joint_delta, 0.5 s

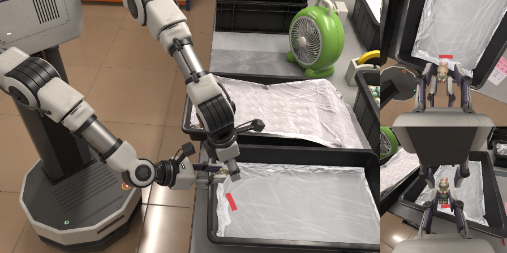R joints 81 -22 33 102 -41 51, 730 184 139, 37 86 -35, 92 -39 0, 24. L joints 99 -8 42 -16 -54 -96, 746 216 153, 10 24 -97, 92 -39 0, 48. Torso joints 720. Camera 1131 -235 890, -55 45 -71, 63 77 0

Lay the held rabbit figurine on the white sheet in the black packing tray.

R499500499499500501490 L500501507500509501500
